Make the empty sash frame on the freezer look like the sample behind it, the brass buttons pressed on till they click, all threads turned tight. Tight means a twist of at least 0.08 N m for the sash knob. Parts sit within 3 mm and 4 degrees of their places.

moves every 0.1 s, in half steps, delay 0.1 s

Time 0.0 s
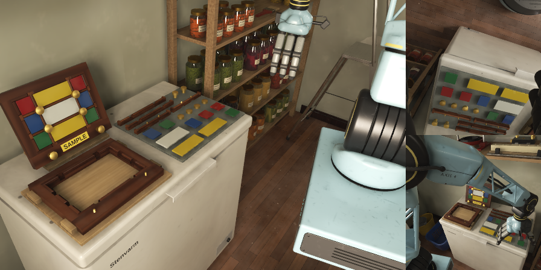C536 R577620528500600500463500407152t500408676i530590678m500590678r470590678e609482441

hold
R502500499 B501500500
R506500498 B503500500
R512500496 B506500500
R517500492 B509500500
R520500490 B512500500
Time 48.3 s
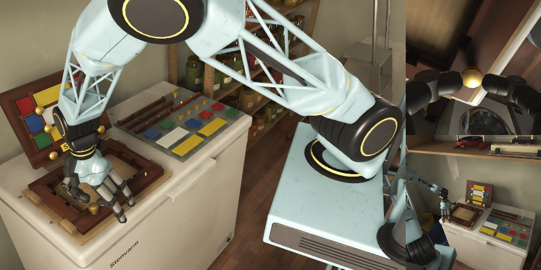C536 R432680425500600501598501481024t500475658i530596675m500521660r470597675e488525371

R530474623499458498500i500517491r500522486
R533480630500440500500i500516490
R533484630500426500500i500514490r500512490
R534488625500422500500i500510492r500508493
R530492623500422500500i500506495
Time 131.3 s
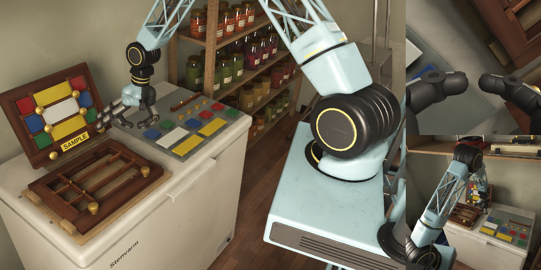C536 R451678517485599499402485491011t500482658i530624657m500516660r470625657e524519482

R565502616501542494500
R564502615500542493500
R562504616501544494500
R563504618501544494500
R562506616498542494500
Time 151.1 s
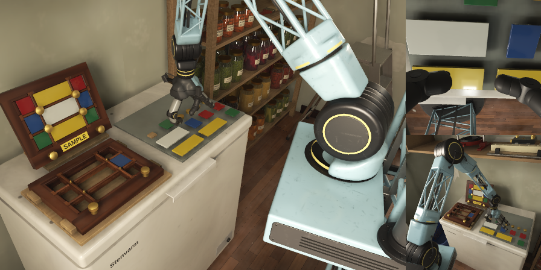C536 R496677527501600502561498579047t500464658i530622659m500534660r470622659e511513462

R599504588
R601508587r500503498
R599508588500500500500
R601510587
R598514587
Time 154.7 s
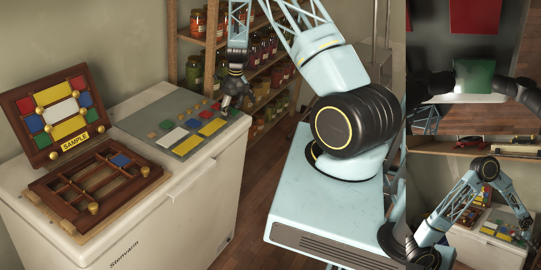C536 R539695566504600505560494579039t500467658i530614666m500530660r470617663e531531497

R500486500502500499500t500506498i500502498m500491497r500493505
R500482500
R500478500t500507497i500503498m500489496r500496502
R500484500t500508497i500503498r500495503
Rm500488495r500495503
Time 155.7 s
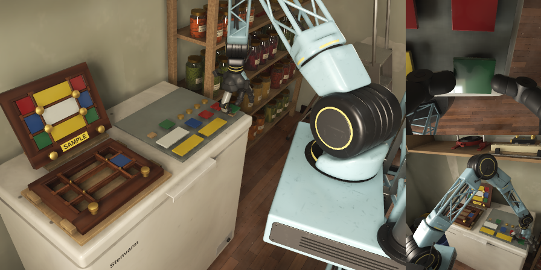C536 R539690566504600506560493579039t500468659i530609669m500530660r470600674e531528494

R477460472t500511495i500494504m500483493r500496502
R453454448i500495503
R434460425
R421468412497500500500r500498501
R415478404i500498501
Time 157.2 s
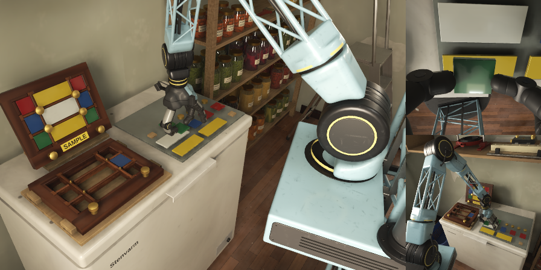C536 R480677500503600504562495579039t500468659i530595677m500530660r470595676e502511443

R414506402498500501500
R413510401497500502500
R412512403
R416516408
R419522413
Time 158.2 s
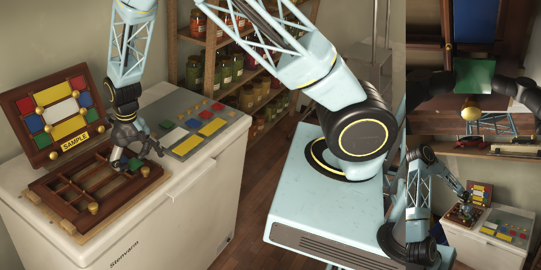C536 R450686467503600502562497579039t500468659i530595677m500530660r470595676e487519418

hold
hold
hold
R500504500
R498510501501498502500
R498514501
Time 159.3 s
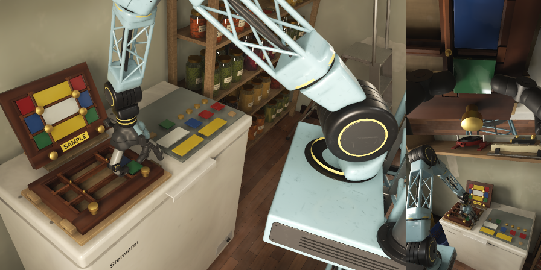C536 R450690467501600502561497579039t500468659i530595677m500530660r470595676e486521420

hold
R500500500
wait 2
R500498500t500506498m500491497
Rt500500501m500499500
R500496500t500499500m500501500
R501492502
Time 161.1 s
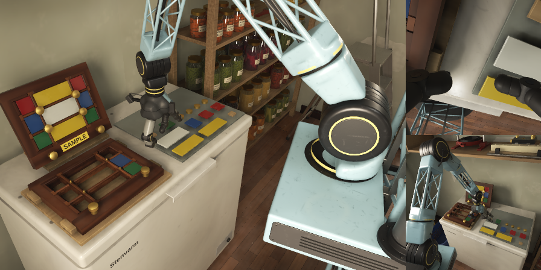C536 R473678502500600503520497598047t500464658i530621660m500534661r470622659e505511448

R570496603500452500500
R570498603500452500500i500503497r500501499
R571500604500452500500i500501499
R571500604500452500500
R571502604500450500500
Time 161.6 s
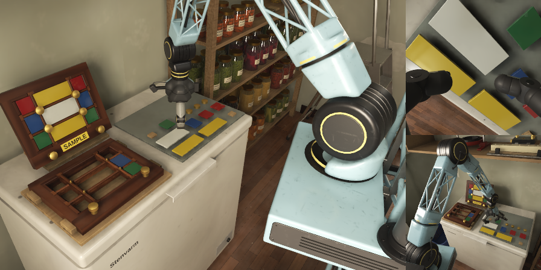C536 R489677525500600502481498598047t500464658i530625657m500534661r470625657e520512470

R572502606500448500500
R572506609501448502500
R575508609501450502500
R573512608500450500500
R573514608500452500500
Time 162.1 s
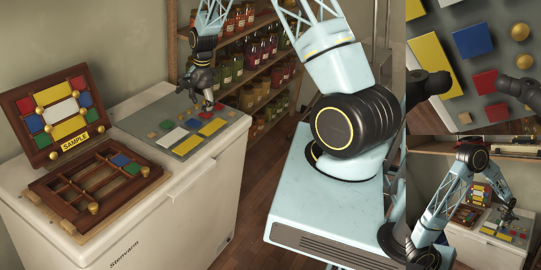C536 R509679555499600502437498577047t500464658i530625657m500534661r470624657e538518490

R570520603501460502500
R565526596501470502500
R551530574501482502500
R530534547
R515526524
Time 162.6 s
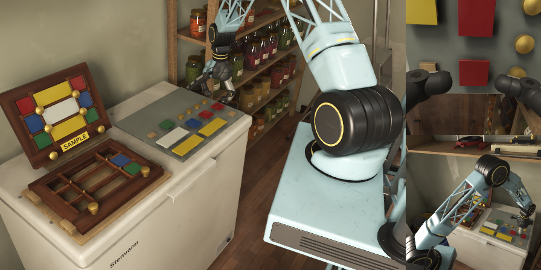C536 R523686576498600501420498560047t500464658i530625657m500534661r470624657e551529504

R506514508
hold
hold
R499498498
hold
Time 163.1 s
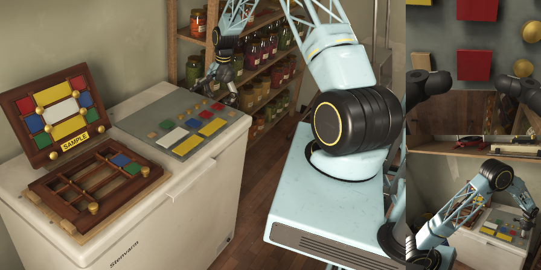C536 R524688577498600501421497561047t500464658i530625657m500534661r470624657e551531506

hold
R499498498
hold
hold
hold
R500510503
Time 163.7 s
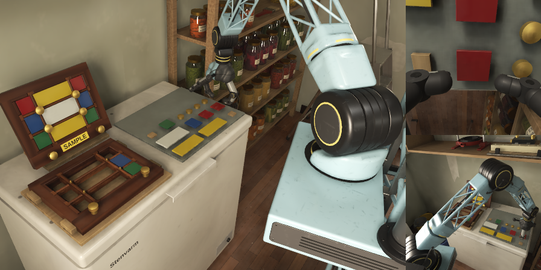C536 R524687577498600501421497561047t500464658i530625657m500534661r470624657e551530505

R500522503
R500534503
R498534501
R499530498
R500520500
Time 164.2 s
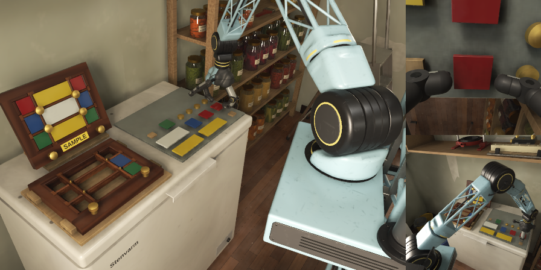C536 R523695578498600501421497561047t500464658i530625657m500534661r470624657e550535508

R502510499
R502504499
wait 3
Rm500499499
Rt500504500m500495499
hold
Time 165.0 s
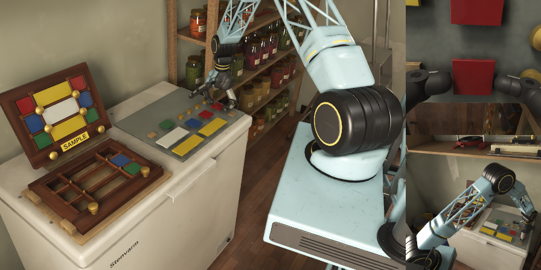C536 R524696578498600501421497561047t500464658i530625657m500534660r470624657e550536509

R500500500501500502500m500495500
R500498500t500501500m500499500
R500498500501500502500t500504499i500497502m500495499r500498502
R500498500501498502500i500495504r500495504
R500496500502500503500t500504499i500493505
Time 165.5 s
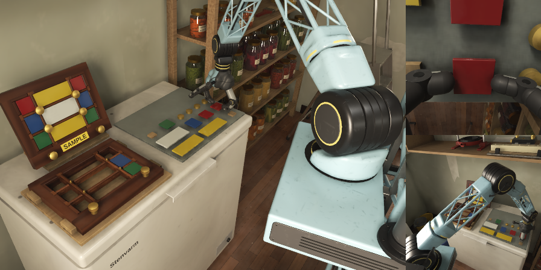C536 R524695578497600502421496561040t500467658i530623658m500530660r470624658e551536509

R500496500t500505499i500495505m500494498r500496503
R500494500501500502500t500505498i500495504m500493497r500494505
R500490500t500505498i500493505m500492497r500492506
R500486500501500502500t500506498i500497502m500491497
R500480500
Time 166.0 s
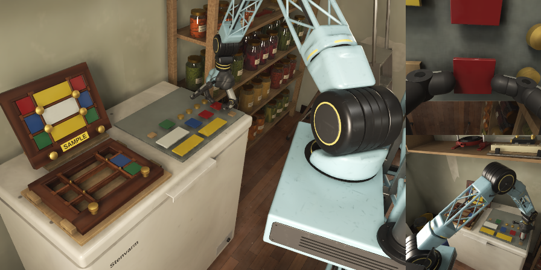C536 R524694578495600503420494560039t500468658i530611668m500530660r470614666e553534508

R500478500t500507497i500505496m500489496r500495503
R500484500t500508497i500504497r500495503
Ri500503498m500488495r500494504
Ri500503498m500487495r500494503
Rt500509496i500502499m500486494r500495503
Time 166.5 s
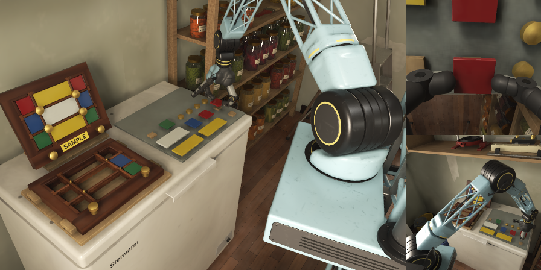C536 R524691578495600504421494560039t500468658i530611668m500530660r470606670e553532507

Rm500485494r500495502
R498490494t500510496i500498501r500496502
R495472486i500498501m500484493r500496502
R482454466t500511495i500496502m500483492r500496502
R463444438i500494504r500496502
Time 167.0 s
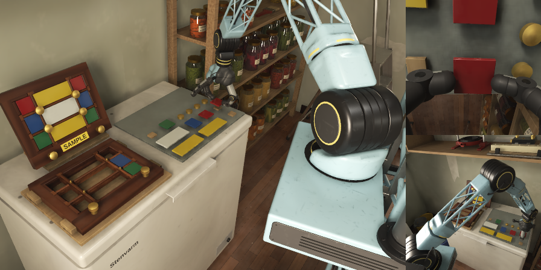C536 R523687576495600504421494560039t500468659i530610669m500530660r470599674e553528504

R444450412i500493504
R429456398
R421466394499500498500
R415472394i500496502r500498501
R411478392498500497500
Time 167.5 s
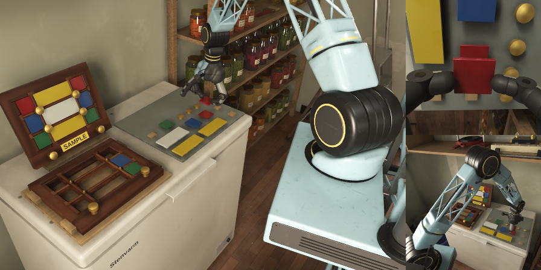C536 R505676550495600504421493561039t500468659i530601674m500530660r470596676e542514488

R409482396
R404486399i500497501m500483493
R402492403499500498500
R401494405
R397496407499500498500i500497501
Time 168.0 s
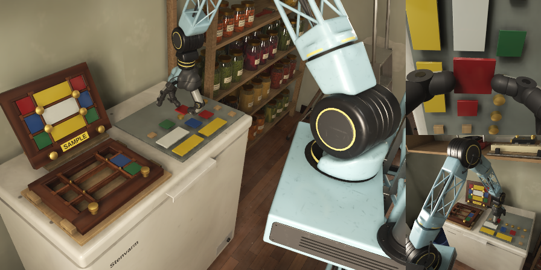C536 R484673527496600504421495561039t500468659i530597675m500530660r470595676e526509471

R395498411497500500500
R392502413497500500500
R389506416
R388508417499500498500
R386512421
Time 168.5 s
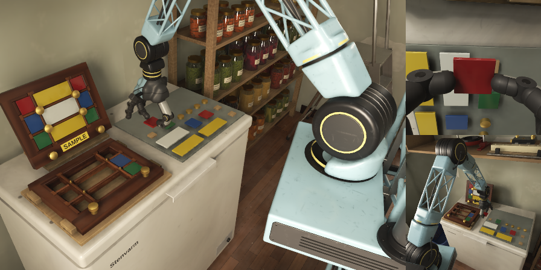C536 R457673505497600502421496561039t500468659i530595676m500530660r470595676e510512458

R385518427
R390528433
R397536440
R422546456
R456550478498500501500
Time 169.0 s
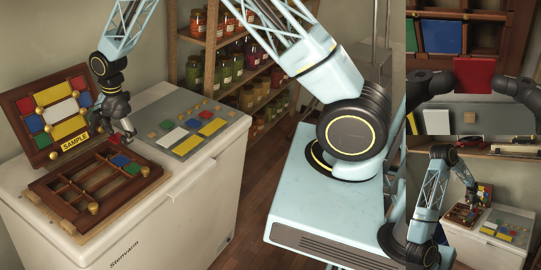C536 R429680488498600502421497561039t500468659i530595676m500530660r470595676e493523448

R485540494
R498520501
hold
hold
hold
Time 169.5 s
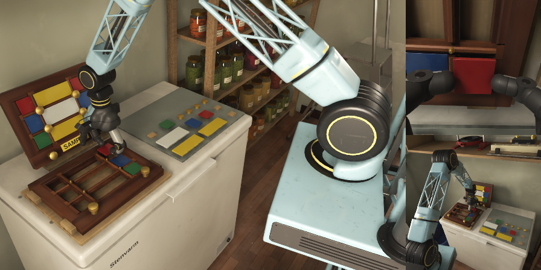C536 R425686486498600501421498561039t500468659i530595676m500530660r470595676e490527449

hold
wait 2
R501500502
hold
hold
R500500500502500499500
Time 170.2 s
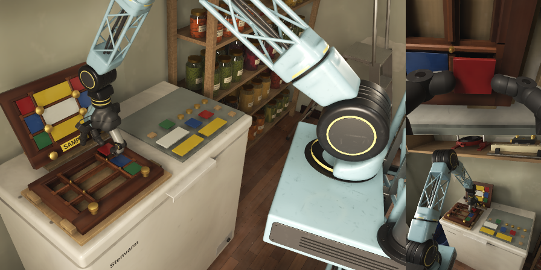C536 R426686486498600501421498561039t500468659i530595676m500530660r470595676e490527450

hold
hold
R501504502500502500500
R502510503
R501514502
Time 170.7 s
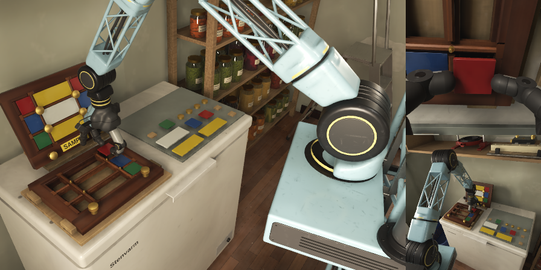C536 R426687487498600502421498562039t500468659i530595676m500530660r470595676e490528449

R500514500
R500510500
R500508500
hold
R500504500
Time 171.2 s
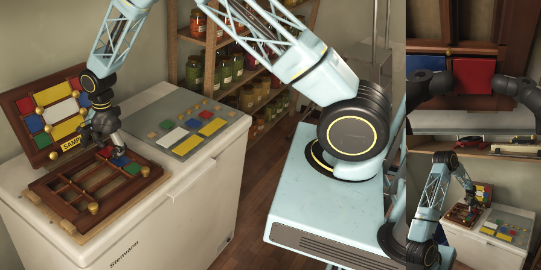C536 R426690487499600502421498562039t500468659i530595676m500530660r470595676e489530450

hold
hold
hold
Rt500506498m500491497
R502498499t500500499m500499500
R502496499t500499500m500501500
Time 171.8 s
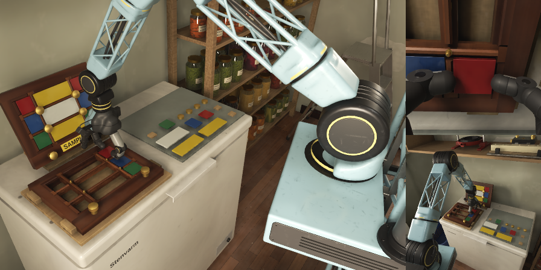C536 R426690487499600502421498562039t500468658i530595676m500530661r470595676e488530450

R500492500
R501478502t500498500m500502500
R508460504t500496500i500514493m500504500r500514493
R536448515500494500500i500517491m500503500r500520489
R567448530500486500500i500517490r500523486
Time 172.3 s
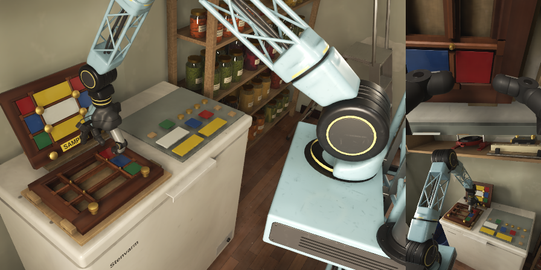C536 R430682488498600502420497560046t500465658i530608670m500534661r470610668e492524449

R595460546500470500500i500516489r500515489
R608470557500456500500i500514490r500510492
R610482563500446500500r500506495
R606488565499444498500i500504496
R602492569497444500500i500502498r500502498
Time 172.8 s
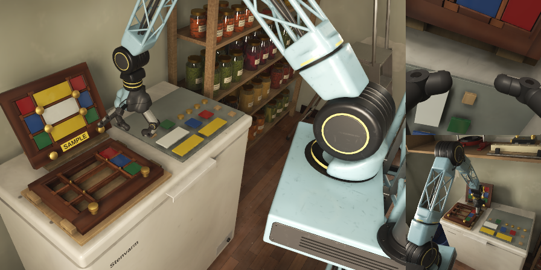C536 R456676503497600502403497523047t500464658i530621660m500534661r470624657e512513463

R599496568497446500500i500504496
R597498572500448500500
R592500573500448500500r500503497
R589502578500446500500
R591504584499444498500
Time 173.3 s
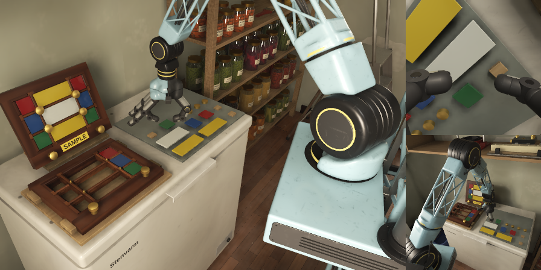C536 R478676520497600500402497480047t500464658i530622660m500534661r470622659e533512480

R589508588499444498500
R587510592500442500500
R585514596500442500500
R583516600500442500500
R573522598500450500500
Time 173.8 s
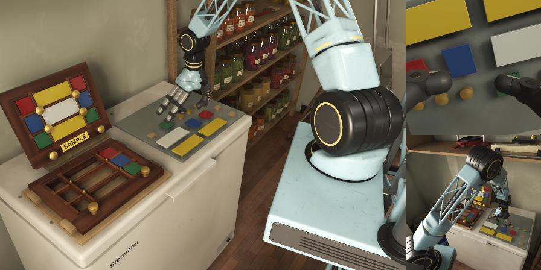C536 R502679546498600498427497431047t500464658i530622660m500534661r470623659e554519497

R564530595501462502500
R549536578501476502500
R532538553500488500500
R516532528502496499500
hold
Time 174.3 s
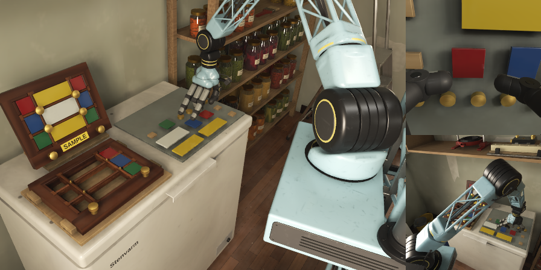C536 R511687560498600497439496421047t500464658i530622660m500534661r470623659e564530508

hold
hold
hold
hold
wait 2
R499500498
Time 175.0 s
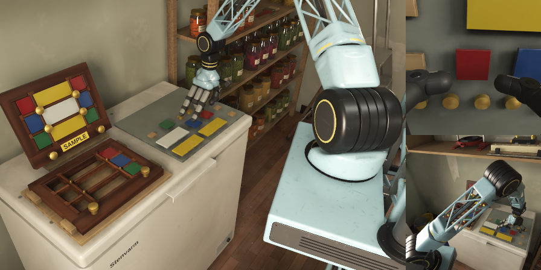C536 R511687560498600498439497421047t500464658i530622660m500534661r470623659e564530508

hold
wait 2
R499510498
R499522498
R499534498
R498534501
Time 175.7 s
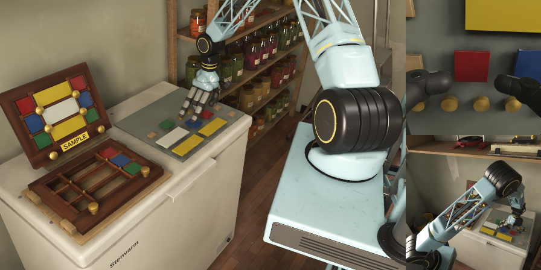C536 R510691560498600498439497421047t500464658i530622660m500534661r470623659e563532510

R500530500
R500520500
R502510499
hold
hold
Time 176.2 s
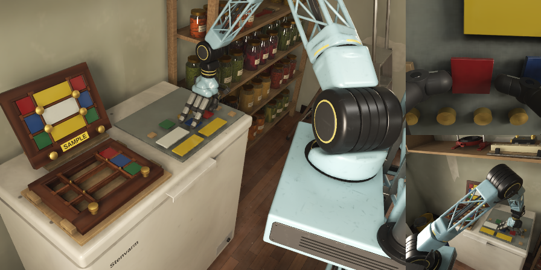C536 R510696560498600498439497421047t500464658i530622660m500534661r470623659e561535511

R500500500
hold
Rt500502500i500503497m500497500r500502498
R500500500498498501500t500504500m500496500
hold
R500500500498500501500m500494500
Rm500498499
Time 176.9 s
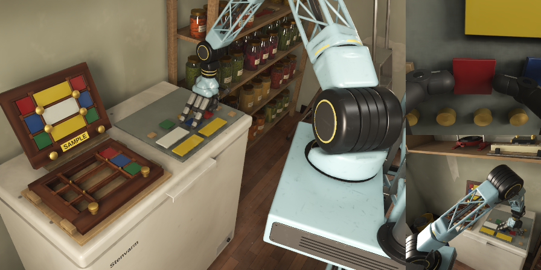C536 R510696560498600497440496420041t500467658i530621660m500531661r470622660e562536512

R500498500498500501500t500504498i500502498m500494497r500501499
R500498500497500502500i500500499r500499500
R500498500t500505498i500499500m500495498r500499501
R500496500498500501500m500494498r500499500
R500494500i500501499m500493498r500500499
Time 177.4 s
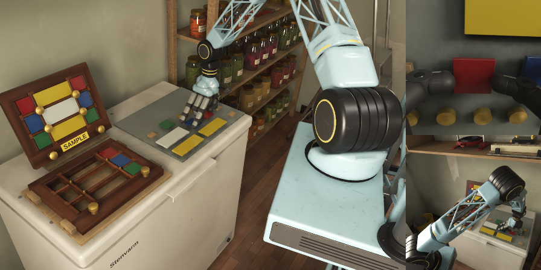C536 R510695560497600495439494421039t500467658i530615665m500530660r470618663e564536512

R500492500498500501500t500506498i500502498m500492497r500499501
R500490500i500502499m500491497r500492505
R501484502498500501500
R502478499t500507498i500502499m500489496r500494504
R502480499t500508497i500499500r500494504
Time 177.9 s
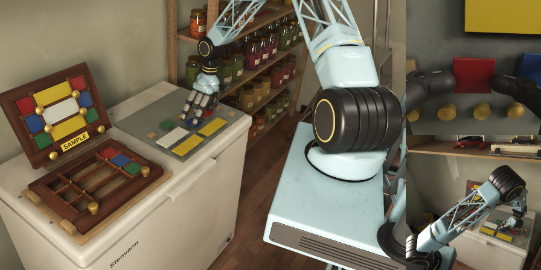C536 R511691560496600494440493421039t500468658i530615665m500530660r470610668e566535512

R499490498i500498502m500487495r500494504
hold
Rt500509496i500500499m500486494r500495503
Ri500499501m500485494r500495503
R499496498t500510496i500495503m500484493r500495503
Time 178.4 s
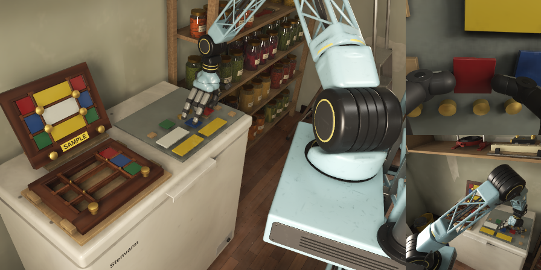C536 R510691560496600494440493421039t500468658i530612667m500530660r470603673e567534511

R492482493i500493504m500483493r500496502
R484466482t500511496i500497502r500497501
R460456460r500497501
R439460438i500506496r500497501
R418466421502502499500
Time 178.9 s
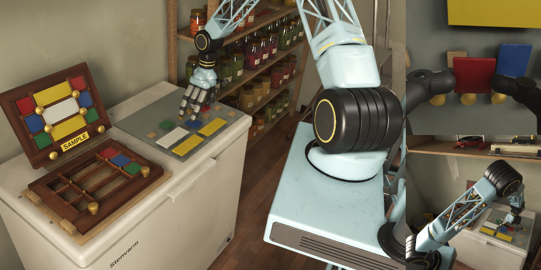C536 R501683551496600495439493421039t500468659i530605672m500530660r470597675e563527506

R409474413
R406480408
R405486407t500511495r500499501
R405488407
R405490407
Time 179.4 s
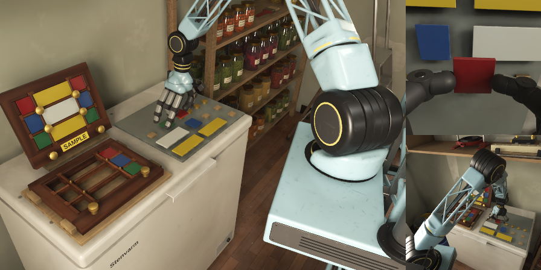C536 R478678528496600495439494421039t500468659i530604673m500530661r470595676e545520495

R405492407
R406494408502500499500
R406496408
R405496407
R406498408
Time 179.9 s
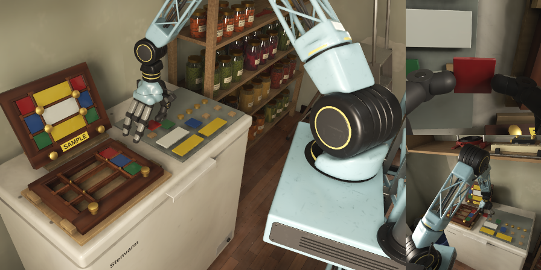C536 R456677507497600496439495421039t500468659i530604673m500530661r470595676e527519484

R406500408500500500500
R405502407
R405502404
R405502407502500499500
R406504408
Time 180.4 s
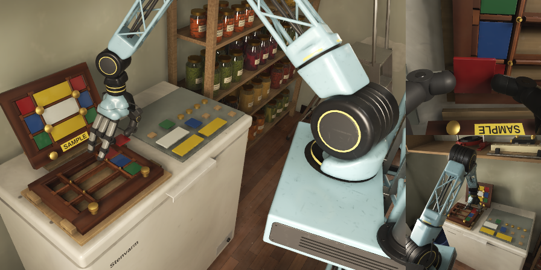C536 R430678481498600497438496421039t500468659i530604673m500530661r470595676e509522471

R406506408
R406508408
R406510408
R406514408
R411518415
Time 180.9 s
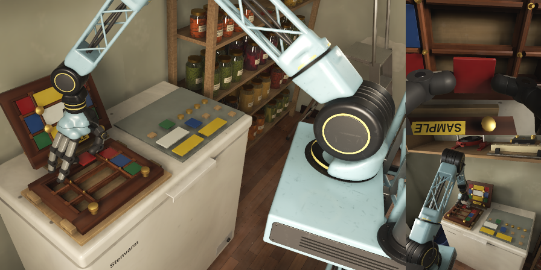C536 R408680460498600497438497421039t500468659i530604673m500530661r470595676e492530458

R422522423501500502500
R442528443
R462528463
R484520485
hold
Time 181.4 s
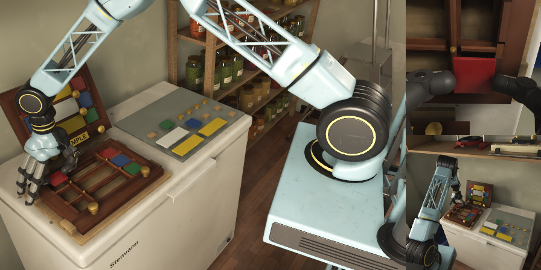C536 R395686447498600498438497421039t500468659i530604673m500530661r470595676e482540450

R501500502500500500500
hold
hold
hold
hold
hold
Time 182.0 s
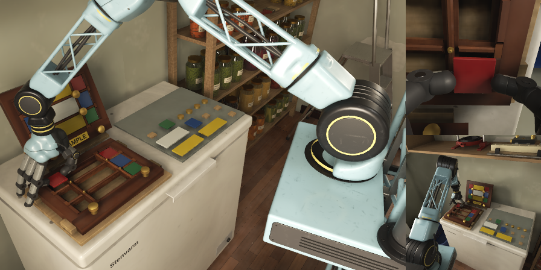C536 R395686448498600498438497421039t500468659i530604673m500530661r470595676e482540450

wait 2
R500506503
R498514504
R498516504
R498512501
R500508500
R502508499
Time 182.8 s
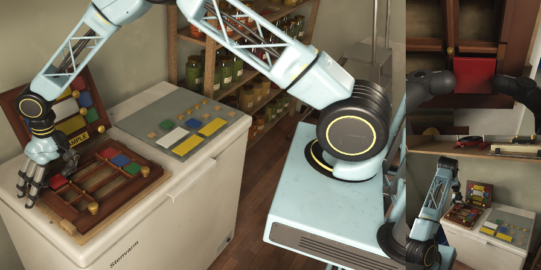C536 R395689448498600498438497421039t500468659i530604673m500530661r470595676e481542450

hold
R502504499
hold
hold
hold
